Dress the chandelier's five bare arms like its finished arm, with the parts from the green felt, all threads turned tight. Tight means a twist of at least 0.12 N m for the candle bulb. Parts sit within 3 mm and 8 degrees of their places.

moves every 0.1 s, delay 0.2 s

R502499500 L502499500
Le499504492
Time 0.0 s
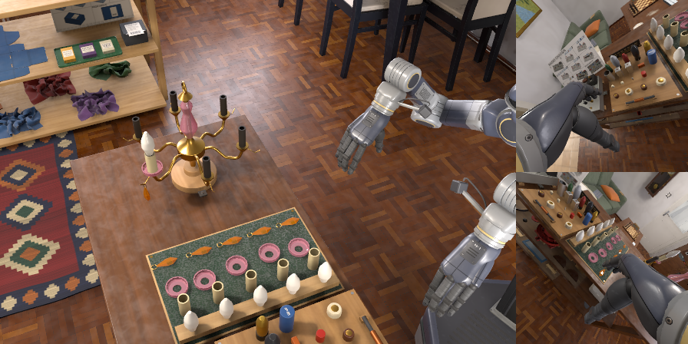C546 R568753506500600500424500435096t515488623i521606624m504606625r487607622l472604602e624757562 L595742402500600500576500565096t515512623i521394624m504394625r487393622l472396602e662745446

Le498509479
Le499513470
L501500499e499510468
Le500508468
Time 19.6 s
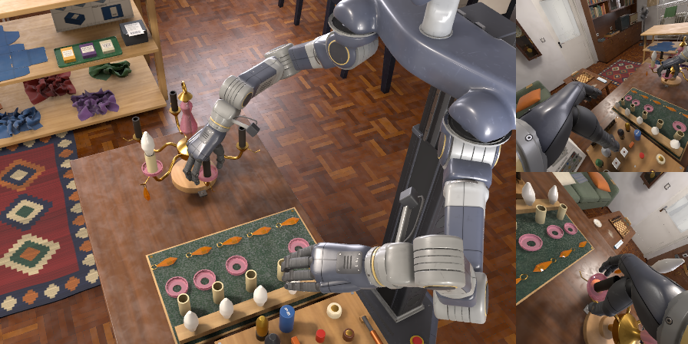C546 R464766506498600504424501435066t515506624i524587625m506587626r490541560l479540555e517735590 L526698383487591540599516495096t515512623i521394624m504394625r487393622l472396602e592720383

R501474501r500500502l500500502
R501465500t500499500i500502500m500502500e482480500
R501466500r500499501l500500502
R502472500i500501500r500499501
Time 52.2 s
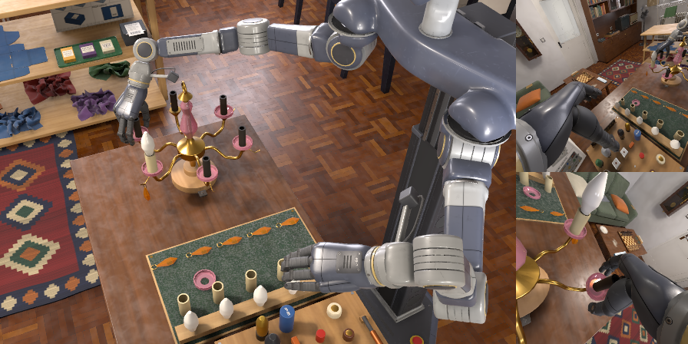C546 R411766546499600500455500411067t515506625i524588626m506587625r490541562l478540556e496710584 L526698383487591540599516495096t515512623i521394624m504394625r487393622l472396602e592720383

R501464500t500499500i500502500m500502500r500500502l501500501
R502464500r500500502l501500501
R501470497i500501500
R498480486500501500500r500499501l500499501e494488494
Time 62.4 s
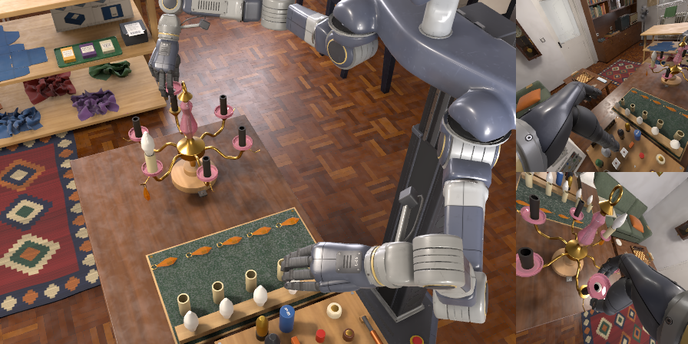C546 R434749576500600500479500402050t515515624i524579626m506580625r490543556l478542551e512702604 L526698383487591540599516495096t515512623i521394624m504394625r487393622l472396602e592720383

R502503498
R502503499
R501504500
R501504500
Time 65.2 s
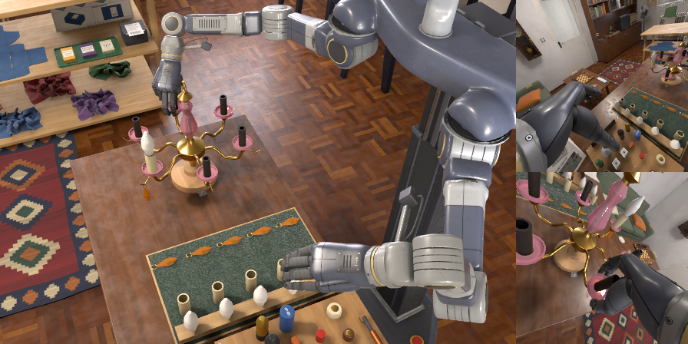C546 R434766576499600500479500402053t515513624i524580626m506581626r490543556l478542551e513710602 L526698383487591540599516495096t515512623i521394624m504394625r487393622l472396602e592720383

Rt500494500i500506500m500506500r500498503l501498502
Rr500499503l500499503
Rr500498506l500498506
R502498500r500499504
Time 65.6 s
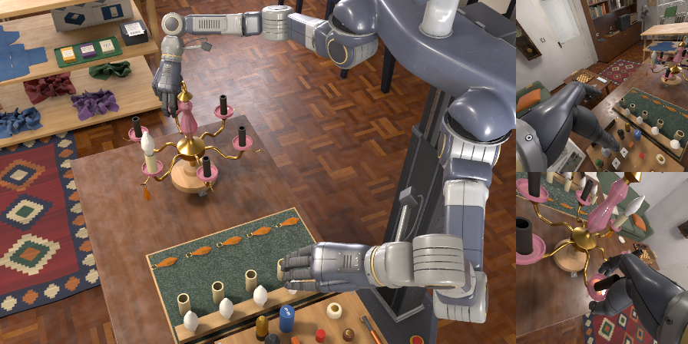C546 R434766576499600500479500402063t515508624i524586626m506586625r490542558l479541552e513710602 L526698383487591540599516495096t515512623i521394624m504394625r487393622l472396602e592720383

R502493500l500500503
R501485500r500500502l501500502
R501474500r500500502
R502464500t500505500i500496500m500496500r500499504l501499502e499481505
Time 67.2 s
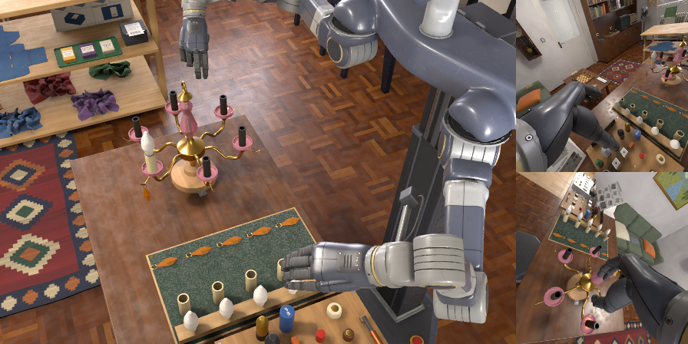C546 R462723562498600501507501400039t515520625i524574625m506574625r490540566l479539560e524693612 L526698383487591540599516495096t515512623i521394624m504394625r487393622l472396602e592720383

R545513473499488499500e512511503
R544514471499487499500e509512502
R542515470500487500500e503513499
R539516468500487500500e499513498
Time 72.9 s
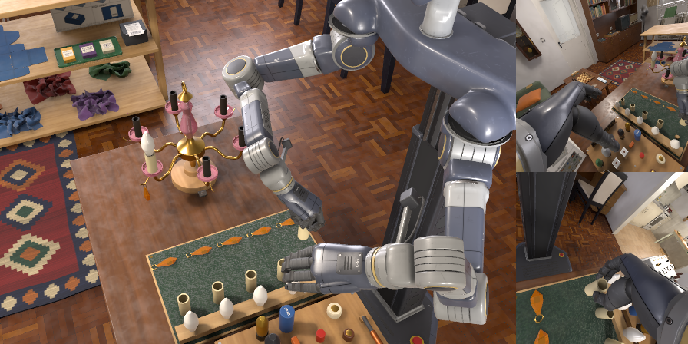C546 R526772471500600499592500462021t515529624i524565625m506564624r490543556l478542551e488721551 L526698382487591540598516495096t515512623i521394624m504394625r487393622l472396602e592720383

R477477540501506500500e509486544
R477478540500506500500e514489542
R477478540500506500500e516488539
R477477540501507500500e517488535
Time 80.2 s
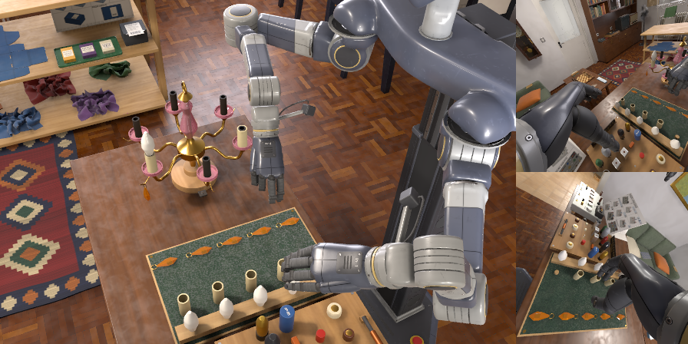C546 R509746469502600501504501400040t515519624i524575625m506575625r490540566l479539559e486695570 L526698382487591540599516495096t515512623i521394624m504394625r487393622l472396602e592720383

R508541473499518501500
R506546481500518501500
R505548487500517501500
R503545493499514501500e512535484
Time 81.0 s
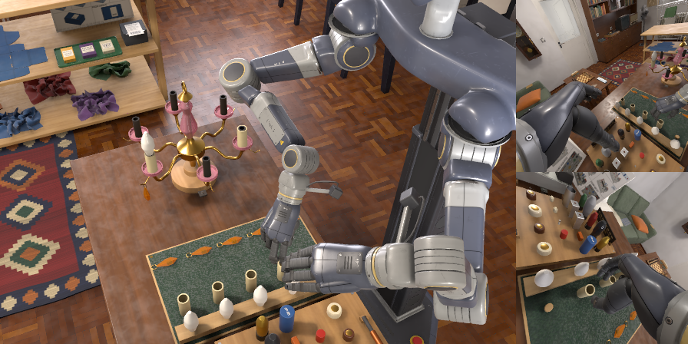C546 R515780449501600500456500410040t515519624i524575625m506575625r490540566l479539559e487719542 L526698382487591540598516495096t515512623i521394624m504394625r487393622l472396602e592720383

hold
hold
hold
hold
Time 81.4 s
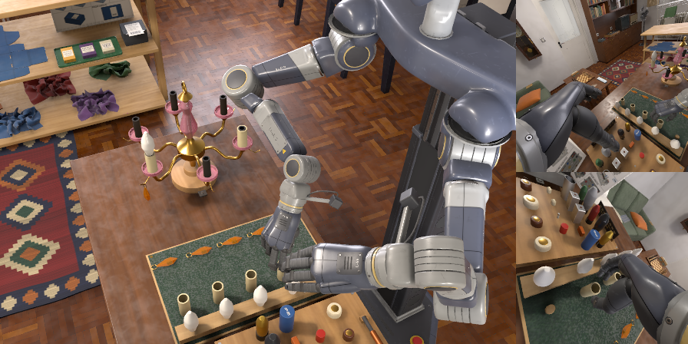C546 R515785449500600500455500411040t515519624i524575625m506575625r490540566l479539559e488722542 L526698382487591540599516495096t515512623i521394624m504394625r487393622l472396602e592720383

hold
R500499502
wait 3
R500503501
R499507501
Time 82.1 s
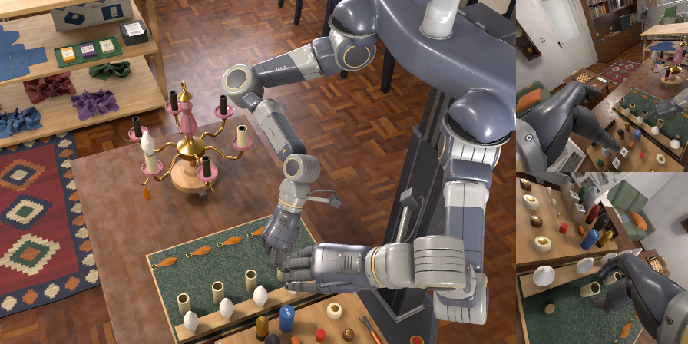C546 R515784449500600500455500411040t515519624i524575625m506575625r490540566l479539559e488722542 L526698382487591540599516495096t515512623i521394624m504394625r487393622l472396602e592720383

R500513502
R500517502t500504500i500495500m500497500
R500514501t500512500i500488500m500489500
R500508501m500489500
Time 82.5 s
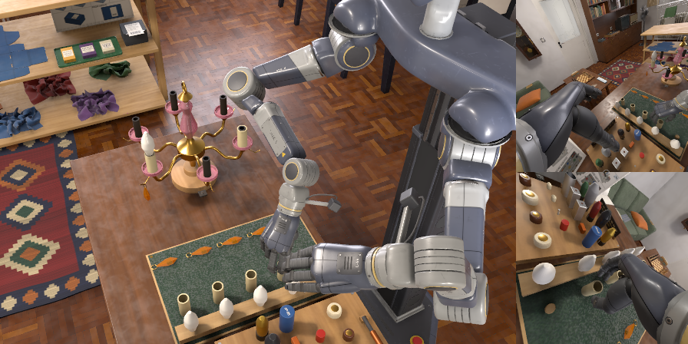C546 R514789449500600500455500411040t515519624i524574625m506575625r490540566l479539559e489724542 L526698382487591540599516495096t515512623i521394624m504394625r487393622l472396602e592720383

R501504501t501502500i499498500m500499500
Rt501505499i499497499m500499500r500501499l500500499
Rt501510497i499495498m500497498r500500497l500500497
Rt501507498i499496499m500497499
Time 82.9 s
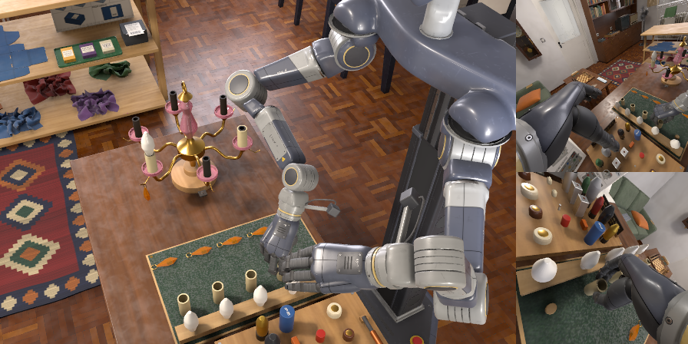C546 R514792449500600500455500411024t515527624i524566626m506567625r490540566l479539559e491726543 L526698382487591540599516495096t515512623i521394624m504394625r487393622l472396602e592720383

Rt500504499m500499499r500500497l501500497
Rt500505499m500498499r500500497
Rt501507498r500500497l501501498
R500494502i500496499r500500497l500500498e498495499
R500487502t501508498i500494498m500496499l500500498e496491499
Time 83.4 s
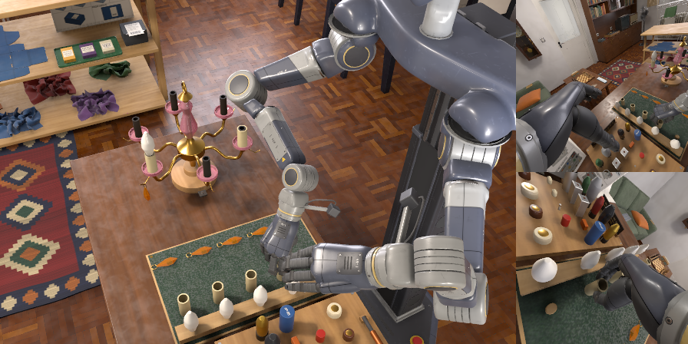C546 R514792449500600500455500411022t515529624i523565625m506566624r490540562l479539555e491726543 L526698382487591540599516495096t515512623i521394624m504394625r487393622l472396602e592720383

R500480502i500494499r500501497l500500498e495489500
R497475505e493486503
R490469513e491480514
R484465521r499501499l500501499e491475525
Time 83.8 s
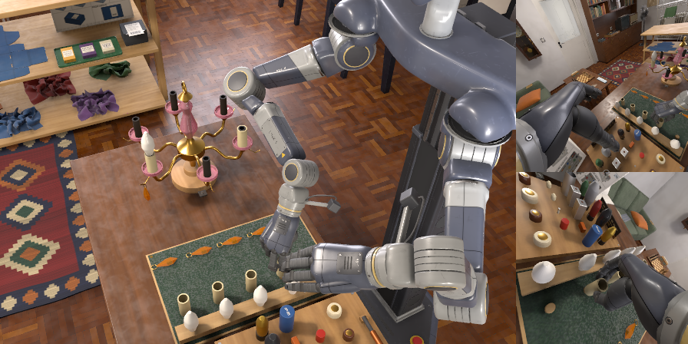C546 R514787450500600500455500411021t515529624i524565625m506566624r490540558l479540553e489723543 L526698382487591540599516495096t515512623i521394624m504394625r487393622l472396602e592720383

R478466527e494473533
R475470531t501510498i499494498r500501499e497472539
R473472533t501511497m500496499r500502499l500501499e501472542
R473473534t501512497i498493498m500495499e505471542
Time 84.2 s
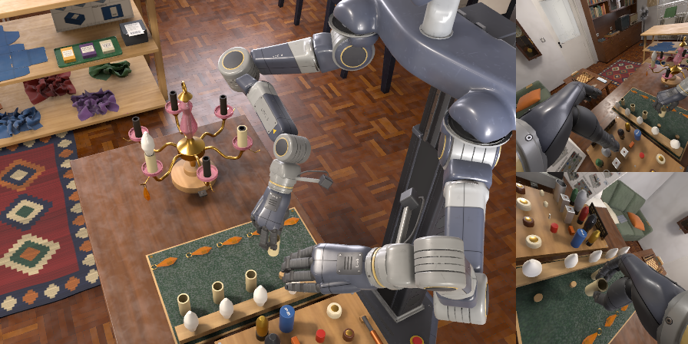C546 R507773458500600500455500411021t515529624i524565626m506566624r490541557l479541551e486713553 L526698382487591540598516495096t515512623i521394624m504394625r487393622l472396602e592720383

R473474534e509470541
R472474533t502513497m500494498e513472540
R472474533i499492498e516472537
R472474533
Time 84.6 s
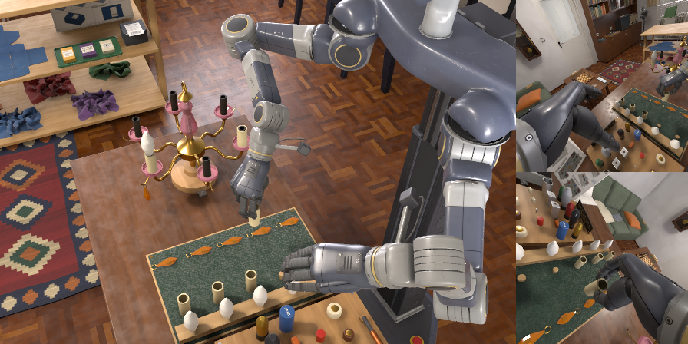C546 R494761472500600500455500411021t514529624i524565625m506565625r490543556l478542551e488700572 L526698382487591540599516495096t515512623i521394624m504394625r487393622l472396602e592720383

R472474533
R473474534
R473475534
R472476533e519491520
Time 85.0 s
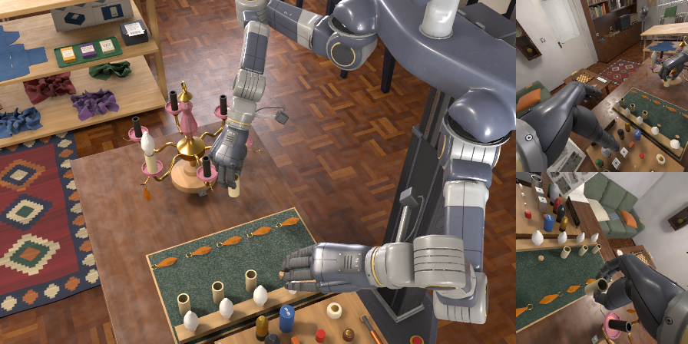C546 R481749487500600500455500411020t514529624i524564625m507565625r490543556l478542551e496689589 L526698383487591540599516495096t515512623i521394624m504394625r487393622l472396602e592720383

R474480531
R478486527
R485496519
R492503511
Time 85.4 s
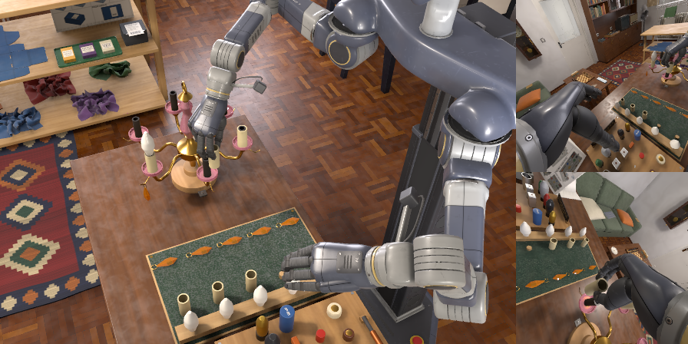C546 R469739501500600500455500411020t514529624i524564625m507565625r490543556l478542551e505686599 L526698383487591540599516495096t515512623i521394624m504394625r487393622l472396602e592720383

hold
R500501501
hold
hold
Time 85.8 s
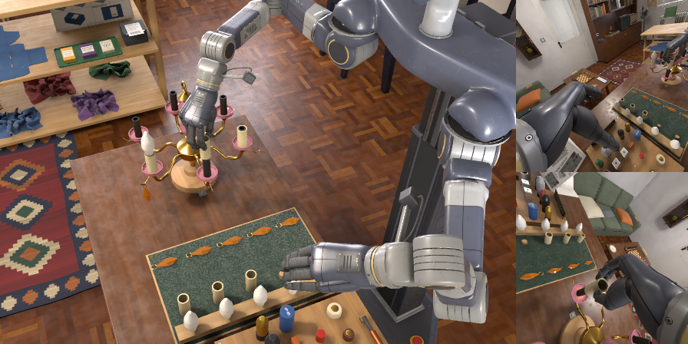C546 R464738506500600500455500411020t514529624i524564625m507565625r490543556l478542551e507688601 L526698383487591540599516495096t515512623i521394624m504394625r487393622l472396602e592720383

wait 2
R502499500
hold
R502500500
R501500500
hold
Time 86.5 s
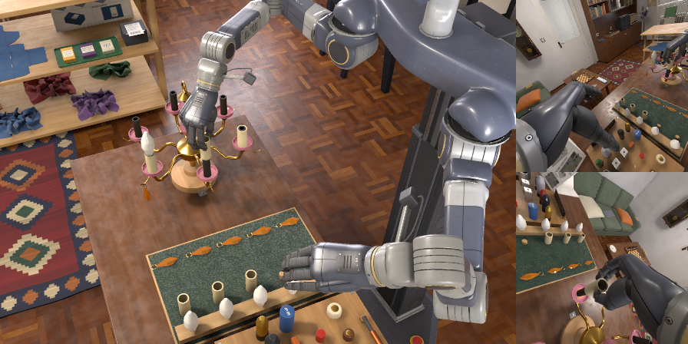C546 R464739506500600500455500411020t514529624i524564625m507565625r490543556l478542551e507688601 L526698383487591540599516495096t515512623i521394624m504394625r487393622l472396602e592720383

hold
R501502501
R500504501499500499500
R500504500
R500503500
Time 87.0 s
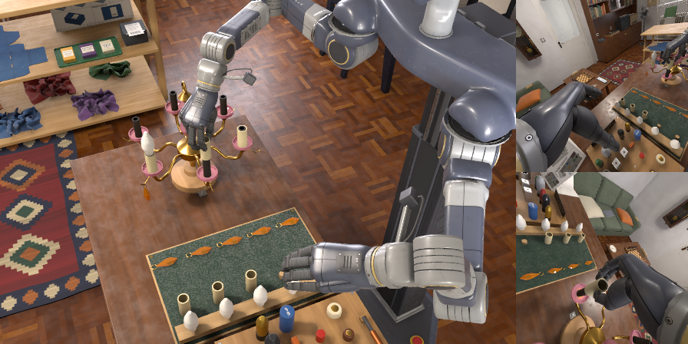C546 R464739506500600500455500411020t514529624i524564625m507565625r490543556l478542551e507688601 L526698383487591540599516495096t515512623i521394624m504394625r487393622l472396602e592720383

R501503501e499499499
R501503501e499499499
R501502500e498500498
hold
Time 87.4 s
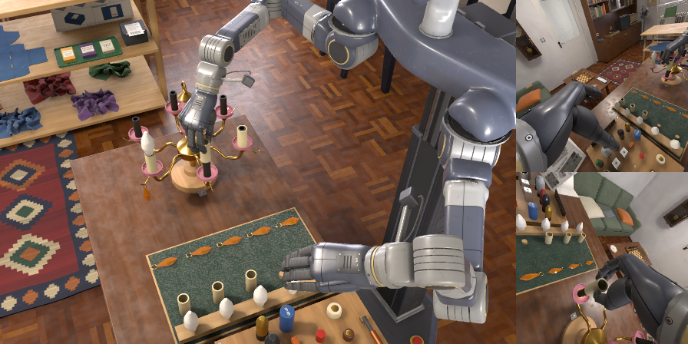C546 R464741506501600499455500411020t514529624i524564625m507565625r490543556l478542551e507689601 L526698383487591540599516495096t515512623i521394624m504394625r487393622l472396602e592720383

hold
hold
R501506501
R502513501
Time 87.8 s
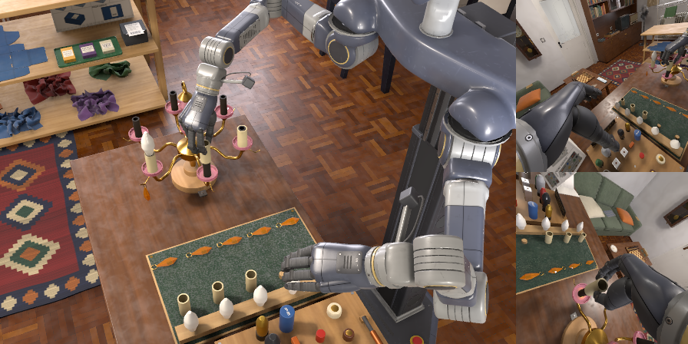C546 R464742506501600499455500411020t514529624i524564625m507565625r490543556l478542551e507689601 L526698383487591540599516495096t515512623i521394624m504394625r487393622l472396602e592720383

R501522501
R501527501t502510498i499494499m499496499e499512499
R501524500t501503499i500498499m500498499
R501516500t500499500i500501500m500501500
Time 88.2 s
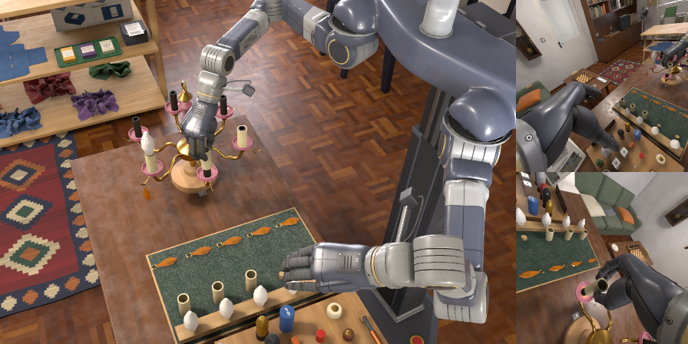C546 R464749506501600499455500411020t514529624i524564626m507565625r490543556l478542551e507693601 L526698383487591540599516495096t515512623i521394624m504394625r487393622l472396602e592720383

R501508501t500498500i500502500m501502500
Rt500497500i500503500m500504500
Rt500496500i500504500m500504500
Rt500494500i500507500m500506500r500498504l500499504
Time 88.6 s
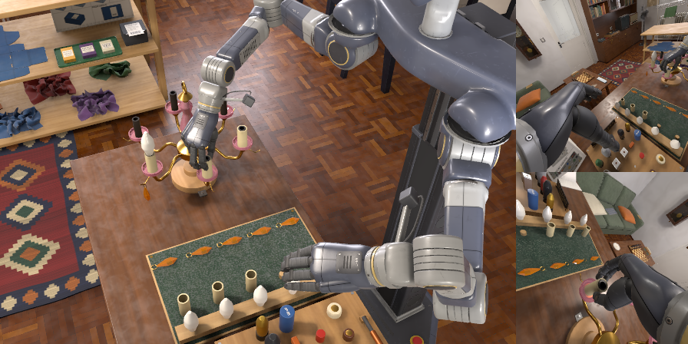C546 R464756506501600499455500411024t514527624i524566626m507567625r490543556l478542551e507696601 L526698383487591540599516495096t515512623i521394624m504394625r487393622l472396602e592720383

R501499500i499505500m500504500l500499503
Rr500498507l501498505
R501498500r500500504l500499502
R501494501t501499500r500500504l500500502
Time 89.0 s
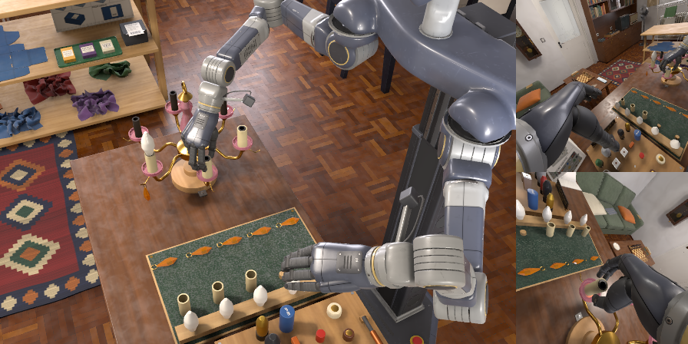C546 R464756506501600499455500411036t514522624i524573626m507573625r490541560l478541554e507696601 L526698383487591540599516495096t515512623i521394624m504394625r487393622l472396602e592720383

R501488501t501498500i500501500m500501500r500500502l500500502
R502484500r500500502
R504484498r500500502
R510492491l500500502
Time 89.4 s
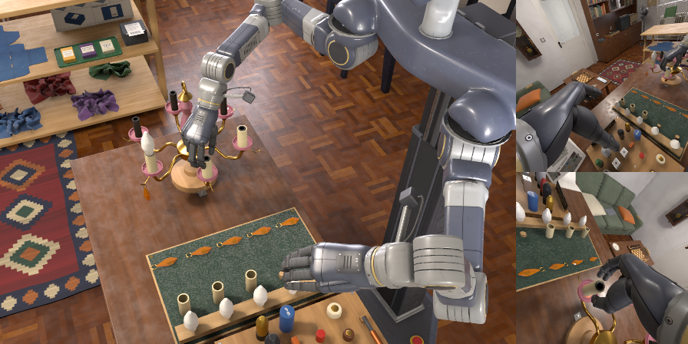C546 R464752506501600499455500411039t515520624i524573626m507574625r490541564l478540557e507695601 L526698383487591540599516495096t515512623i521394624m504394625r487393622l472396602e592720383

R519502483r500499501e491493492
R526510476l501500501
R531514471
R533516468l501499501
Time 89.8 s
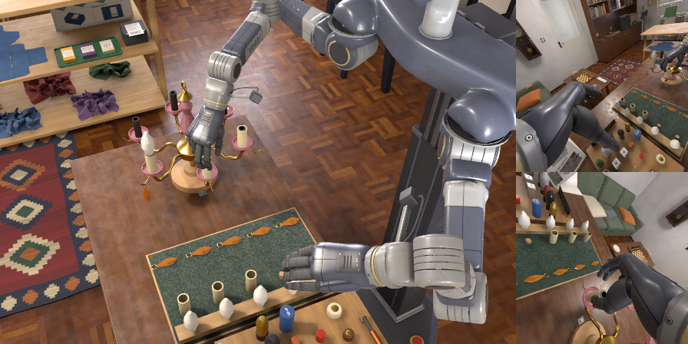C546 R470751501501600499455500411040t515519624i524574626m507574625r490540566l478540559e505692599 L526698383487591540599516495096t515512623i521394624m504394625r487393622l472396602e592720383

R533518466
R529519464
R525519462e477521461
R521519460e479521456
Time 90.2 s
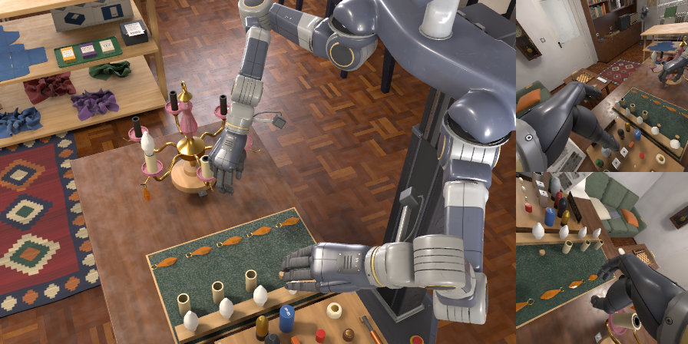C546 R484758486501600499455500411040t515519624i524574626m507574625r490540566l479539560e497696590 L526698383487591540599516495096t515512623i521394624m504394625r487393622l472396602e592720383

R516519458500501501500e482523453
R511519457e486522451
R508519456e490519451
R505520456e494516452
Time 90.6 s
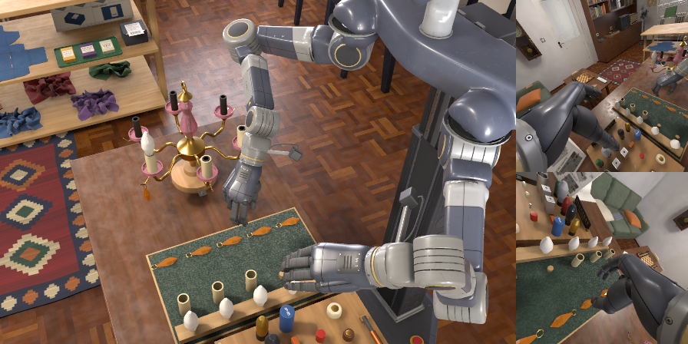C546 R492767467501600500454500411040t515519624i524574626m507574625r490540566l479539560e488706571 L526698382487591540599516495096t515512623i521394624m504394625r487393622l472396602e592720383

R503521457
R502522463500500501500
R502522471
R501518483
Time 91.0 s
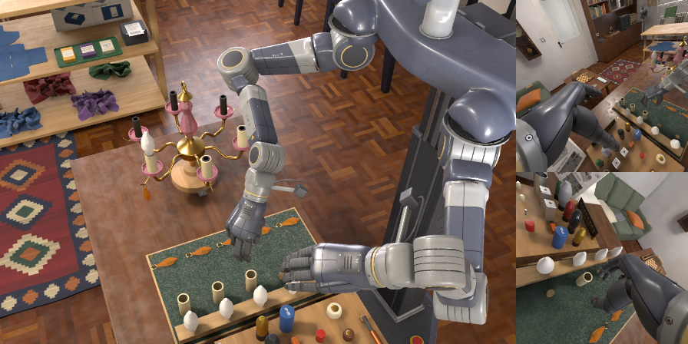C546 R494777447501600500454501411040t515519624i524574626m507574625r490540566l479539560e485714549 L526698382487591540599516495096t515512623i521394624m504394625r487393622l472396602e592720383

R500512494
R500506500
hold
hold
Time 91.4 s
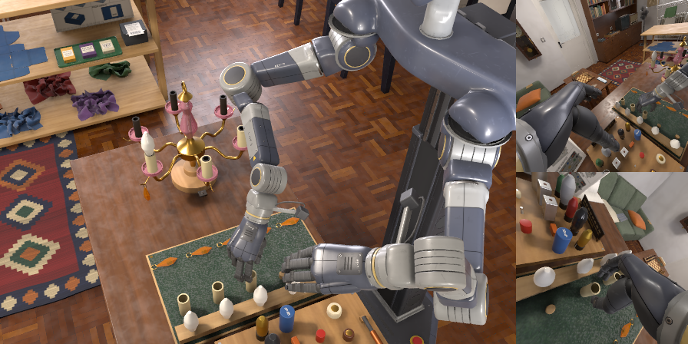C546 R495784441500600501454501411040t515519624i524574626m507574625r490540566l479539560e487719540 L526698382487591540599516495096t515512623i521394624m504394625r487393622l472396602e592720383

hold
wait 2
R500499502
R499499502
hold
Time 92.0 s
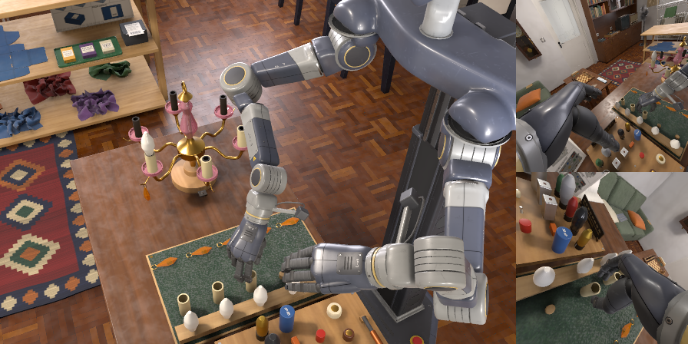C546 R494785441500600500454500411040t515519624i524574626m507574625r490540566l479539560e487719540 L526698382487591540599516495096t515512623i521394624m504394625r487393622l472396602e592720383

R500499501
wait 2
R501503501
R501507501e500500499
R501513501
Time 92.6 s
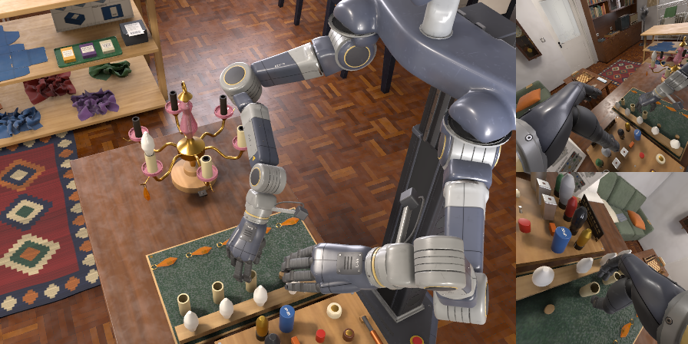C546 R494784441500600500454500411040t515519624i524574626m507574625r490540566l479539560e487719540 L526698382487591540599516495096t515512623i521394624m504394625r487393622l472396602e592720383

R500516501t500504500i500495500m500496500
R501514501t500512500i500488500m500488500
R501508501t500506500i500494500m500495500
R501504502t500505499i500497499m500498499r500500499l500500499
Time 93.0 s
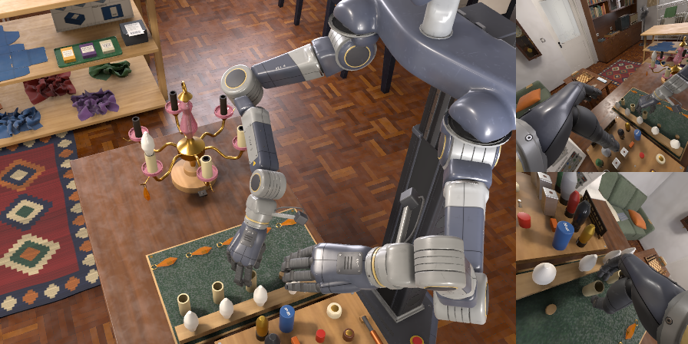C546 R494790441500600500454500411038t515520624i524573626m507573625r490540566l479539560e488721539 L526698382487591540599516495096t515512623i521394624m504394625r487393622l472396602e592720383

Rt501509498i499496499m499497499r500500497l500500498
Rt501514497i499493498m499494498l501500497
Rt501512497r500500497
Rt501512497i499493498m500493498r500500497l501501497
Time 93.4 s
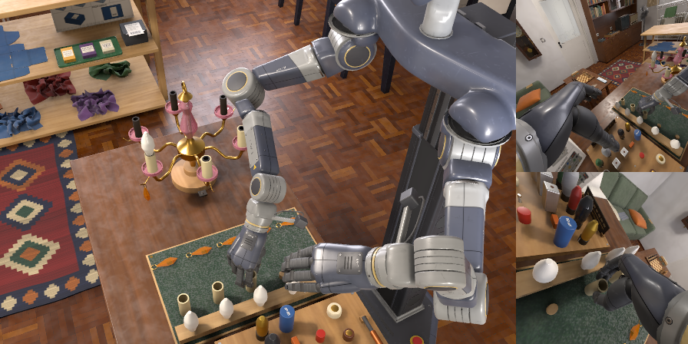C546 R494792441500600500454500411023t515528624i524565625m506567625r490540565l479539559e489723539 L526698382487591540599516495096t515512623i521394624m504394625r487393622l472396602e592720383

Rr500500497
R500498501r500500497l500500498
R500494501t500512497r500500497l500500498
R500487501
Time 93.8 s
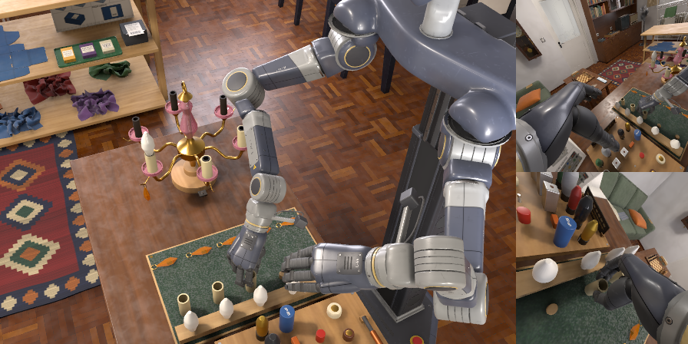C546 R494792441500600500454500411021t515529624i523564625m506566625r490540561l479540555e489723539 L526698382487591540599516495096t515512623i521394624m504394625r487393622l472396602e592720383

R500480504r500501498l500501498
R500474509500499500500e493484508
R498469519500497500500e491478520
R496466530500495500500r499501499l500501499e492476532
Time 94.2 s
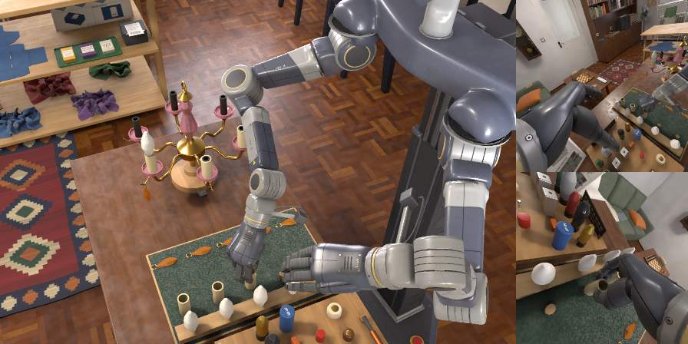C546 R494787441500600500454500411021t515529624i523564625m506566625r491540559l479540553e488721540 L526698382487591540599516495096t515512623i521394624m504394625r487393622l472396602e592720383

R495466538500493500500e495474541
R494468542500492499500e499471546
R494470543500491499500r500501499l500501499
R494472543500491500500
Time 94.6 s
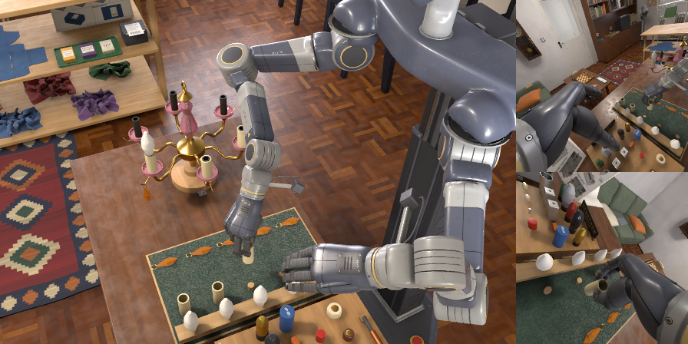C546 R492773453499600500461500408021t515529624i523564625m506566625r490541557l478541552e485710554 L526698382487591540599516495096t515512623i521394624m504394625r487393622l472396602e592720383

R494473544500490500500
R494473544501490499500r500502499
R494474545501490499500
R493475546500490500500e527485541
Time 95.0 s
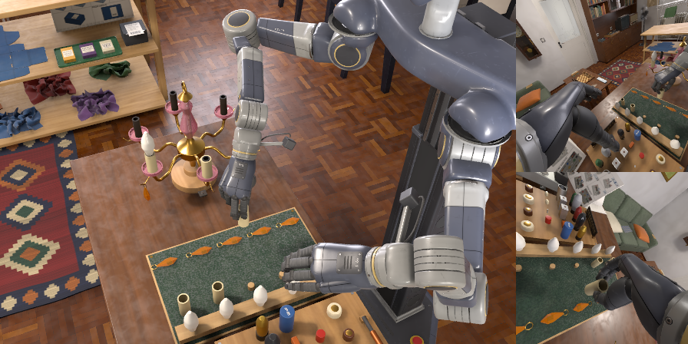C546 R489760472499600499474499403021t515529624i523564625m506566625r490542556l478542551e489698575 L526698382487591540599516495096t515512623i521394624m504394625r487393622l472396602e592720383

R493476546500489500500
R493477546500489499500
R492479547500489499500
R492480548500489499500e529505524
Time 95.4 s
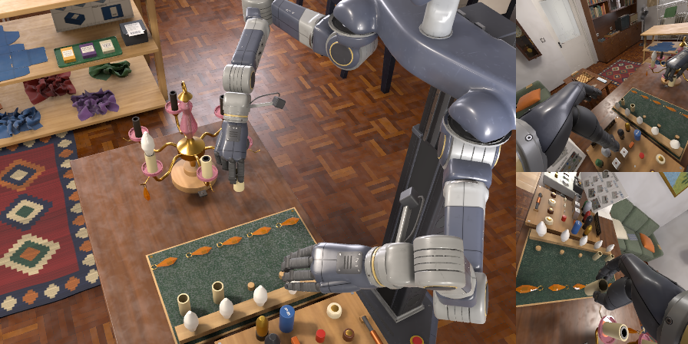C546 R486749492499600500489500401021t515529624i523564625m506566625r490543556l478542551e500692594 L526698383487591540599516495096t515512623i521394624m504394625r487393622l472396602e592720383

R493481548501489499500e527503521
R493482548501490500500e523502515
R492483549500490500500e521503512
R492484550500489499500e519500511
